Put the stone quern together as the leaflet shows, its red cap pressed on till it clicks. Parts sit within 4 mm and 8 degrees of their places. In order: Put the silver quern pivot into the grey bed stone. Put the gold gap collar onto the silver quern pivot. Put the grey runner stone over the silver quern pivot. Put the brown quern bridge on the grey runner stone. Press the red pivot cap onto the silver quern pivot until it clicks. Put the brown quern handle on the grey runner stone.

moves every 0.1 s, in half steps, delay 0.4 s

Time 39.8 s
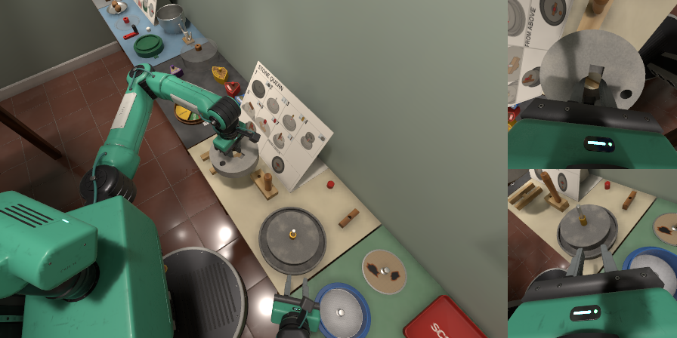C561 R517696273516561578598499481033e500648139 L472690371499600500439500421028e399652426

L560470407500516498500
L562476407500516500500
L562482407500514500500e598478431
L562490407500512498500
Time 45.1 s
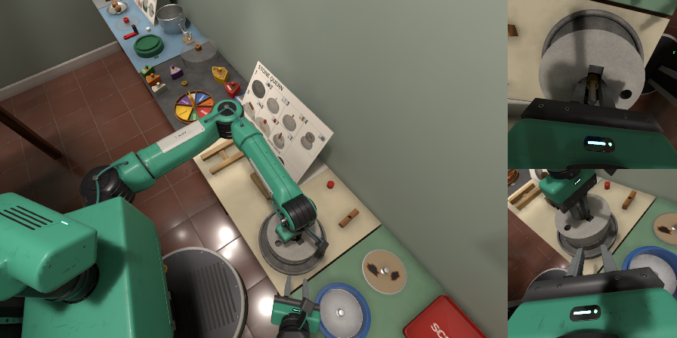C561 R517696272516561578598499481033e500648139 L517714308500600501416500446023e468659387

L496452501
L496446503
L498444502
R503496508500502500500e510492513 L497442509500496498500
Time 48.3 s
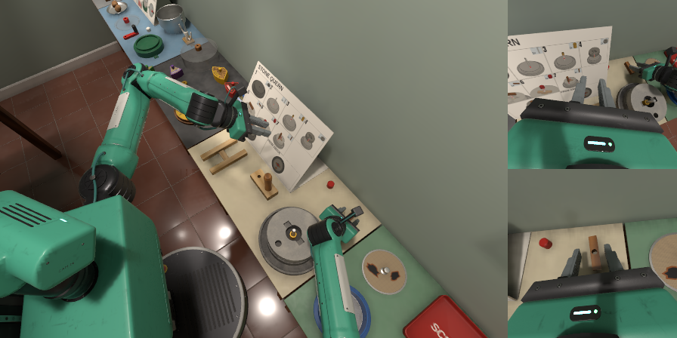C561 R568716324557568547563501422046e528661208 L500660375577563513516500401023e391652427

hold
hold
hold
hold
hold
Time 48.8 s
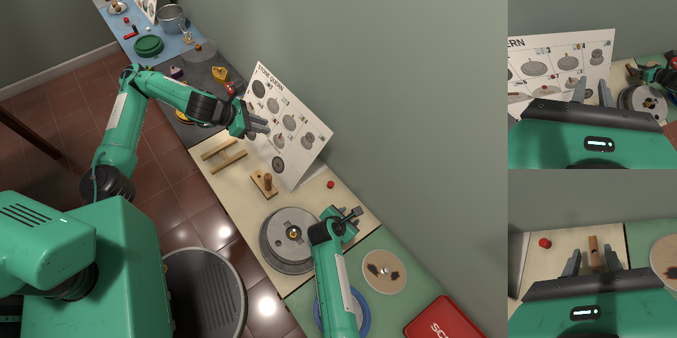C561 R568716324557568547563501422046e528661208 L500660377577562513517500401023e389652427

hold
R504508499
R509520503500500500486
R509528507e499512518 L499498496
R507528507
R509522503
R504518501
R502508502
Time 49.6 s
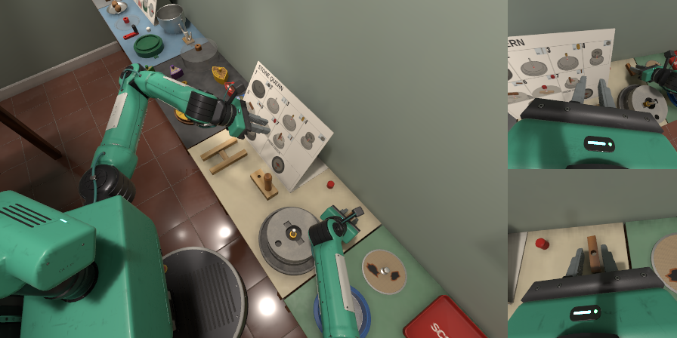C561 R569719325557568546563501422032e528662209 L500660377577562513517500401023e389652427

hold
hold
R497496496500498500477
hold
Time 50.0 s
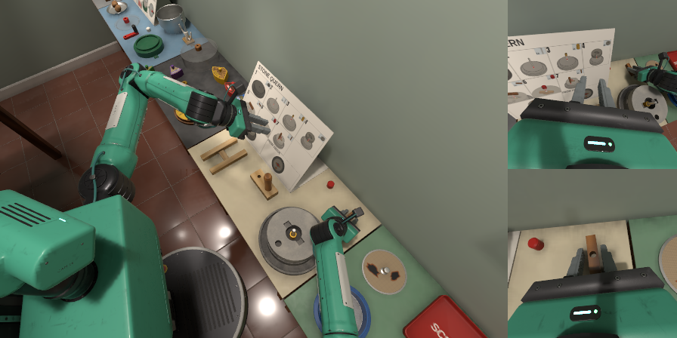C561 R571724326557568546563501422032e528664211 L500660377577562513517500401023e389652427

hold
hold
hold
R500498498
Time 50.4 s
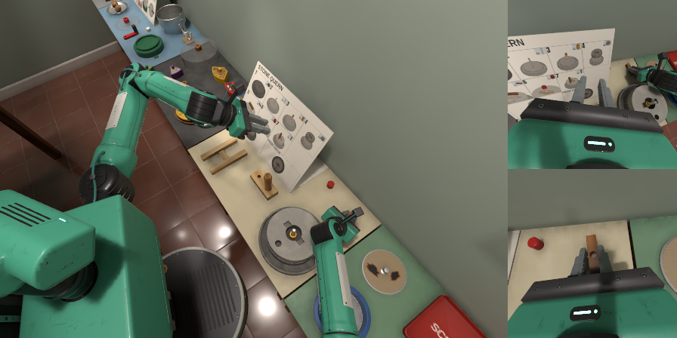C561 R571724326557568547563501422019e528665211 L500660377577562513517500401023e389652427

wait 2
R498482498500498498500
R493464497500494498500
R483444493500484500500
R472434488500472502500e502450463 Le502500500
R463436486500464502500
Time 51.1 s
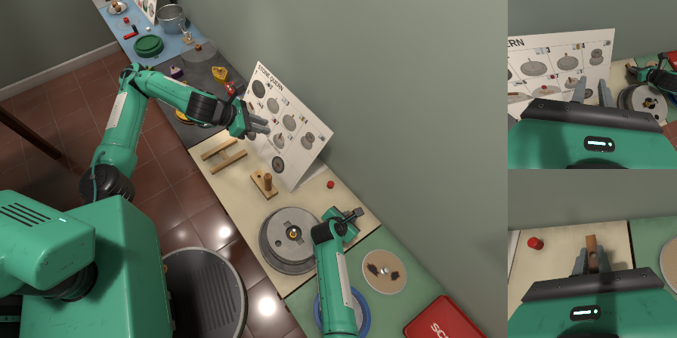C561 R571724326557568547563501423019e528665211 L500660377577562513517500401023e389652427

R457448485500462500500
R457458487500462500500
R459464486500462500500
R459470486500462502500
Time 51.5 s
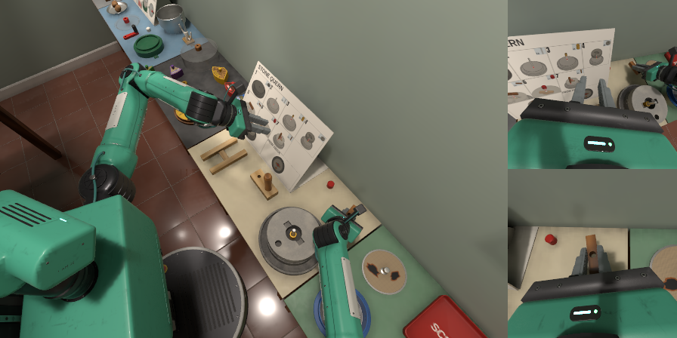C561 R567712325549567555574500433019e529658206 L500660377577562513517500401023e389651427

R459474486500462502500
R462478488500462500500
R462478488500460500500
R460480488498460500500
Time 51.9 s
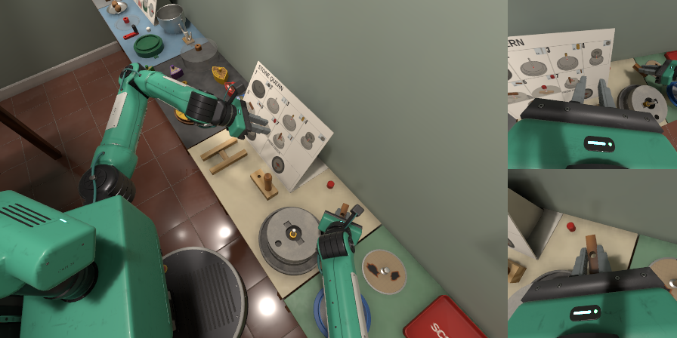C561 R558704323533567566590500456019e528650197 L500660377577562513517500401023e389651427

R459480486500462500500
R457480485500462500500
R457480485500460500500
R455482483500460500500
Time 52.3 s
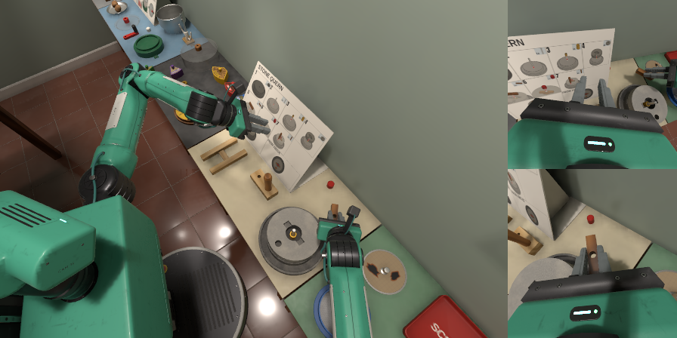C561 R550699320512567573599500483019e527647191 L500660377577562513517500401023e389651427

R451482484500462502500
R446480480500462500500
R442480479500462500500
R433482476500464500500
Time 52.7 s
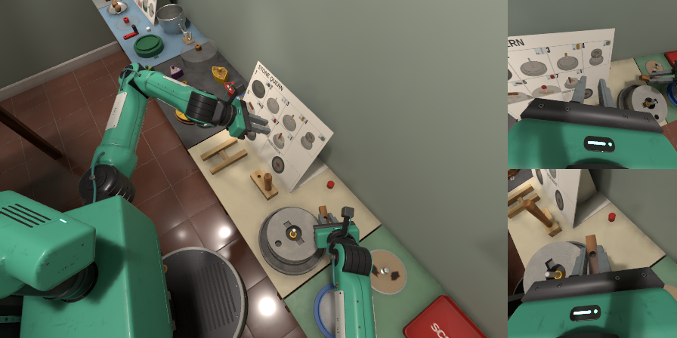C561 R541695317492568573599499512019e526651187 L500660377577562513517500401023e389651427

R431482475500468500500
R442488479500474500500
R457494485498484502500
R474498490498492502500
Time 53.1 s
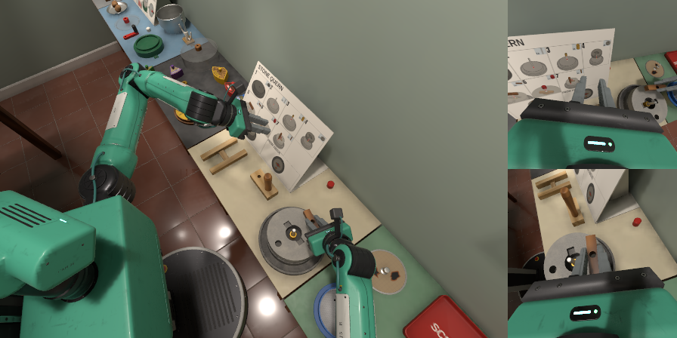C561 R529691313472568568592499539019e526656185 L500660377577562513517500401023e389651427

R487498494500496500500e500496500 Le504500499
R493498497
hold
hold
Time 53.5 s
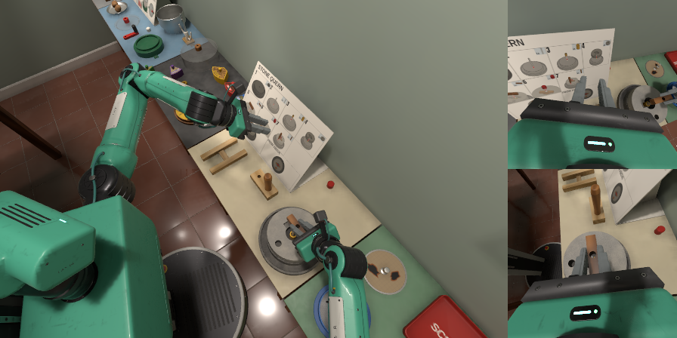C561 R518689310461568562585500553019e526657184 L500660377577562513517500401023e389651427

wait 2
R498502498
R496506499502500502500
R496506499
R498504498
R498506498
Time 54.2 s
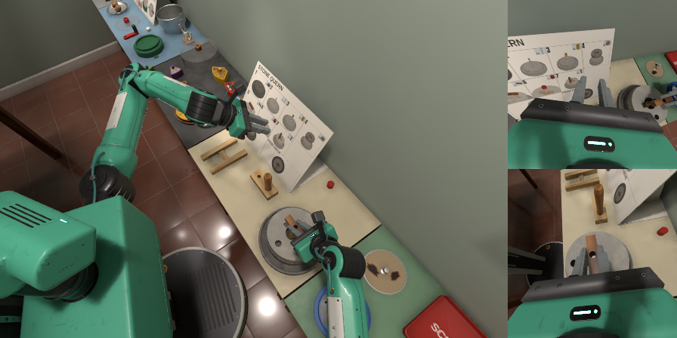C561 R517689309461568562584500554019e526656184 L500660377577562513517500401023e389651427

R498512498
R498514498
R500516498
R500518498
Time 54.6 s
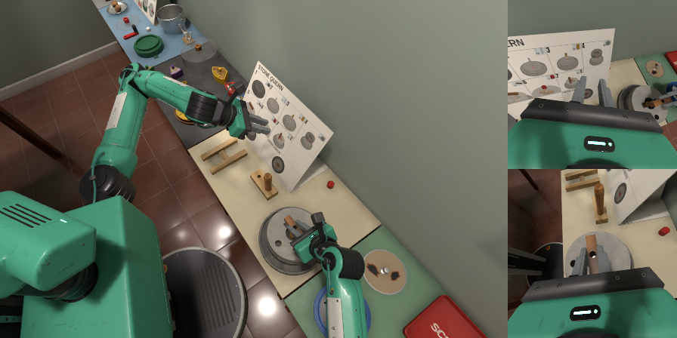C561 R517691309460567563584500554019e525658183 L500660377577562513517500401023e389651427

R500520498
R498520498
R500518498
R500516498
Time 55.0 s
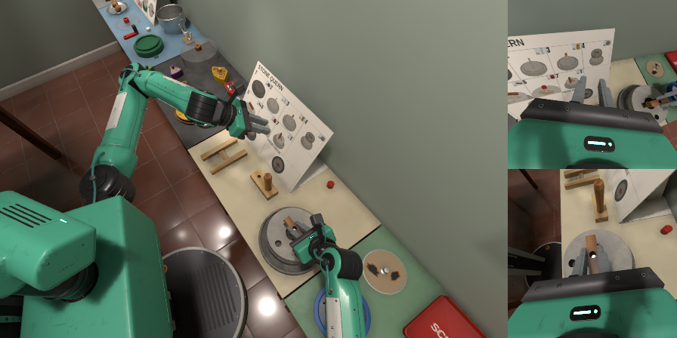C561 R517695310460567563584500554019e525660183 L500660377577562513517500401023e389651427

R500514498
R498514498
R498512498
R498512498
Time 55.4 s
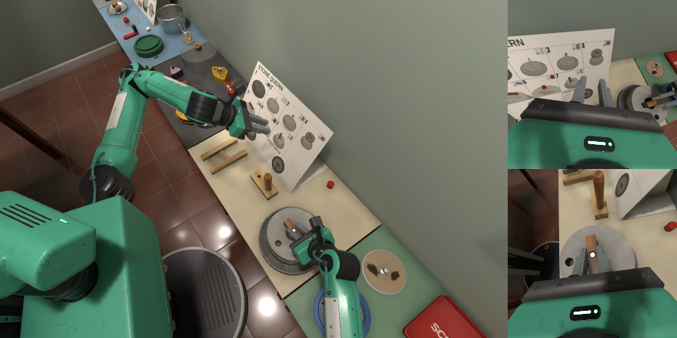C561 R517699310460567563584500554019e525662183 L500660377577562513517500401023e389651427

R499510496
hold
hold
R500502498500498500510
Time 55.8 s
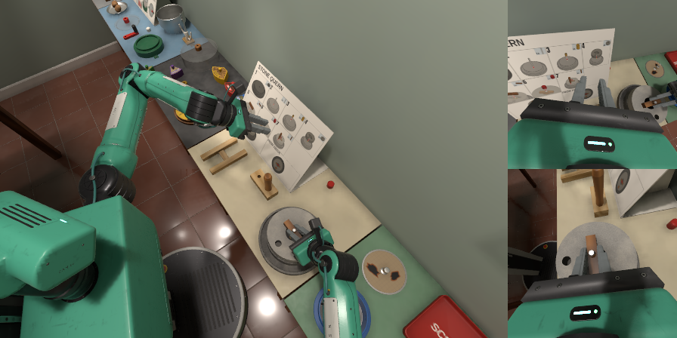C561 R517702310460567563584500554019e525664184 L500660377577562513517500401023e389651427

R500502498500498500509
hold
hold
R497494496500500500515
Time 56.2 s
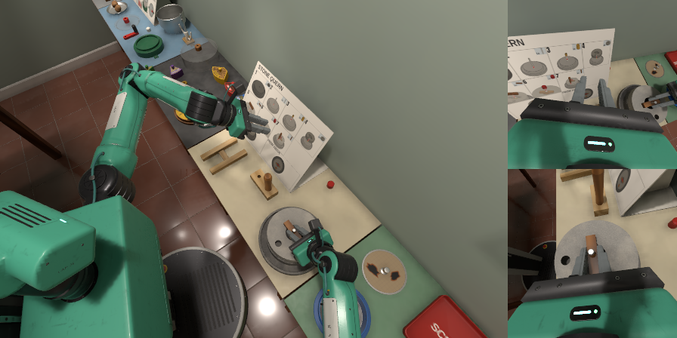C561 R517703310460567563584500554019e525664184 L500660377577562513517500401023e389651427

R501484494
R505472491500502500500
R511458490
R515450495502504500500e502472500
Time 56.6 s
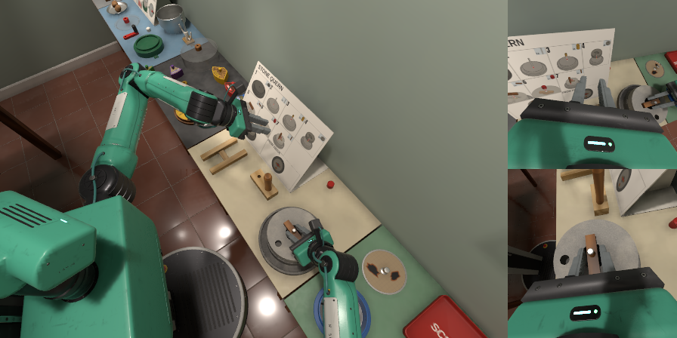C561 R517704310460567562584500555028e525665184 L500660377577562513517500401023e389651427

R523460515502506502500
R530474536502508502507
R542492560502512502500
R551508575504518499500
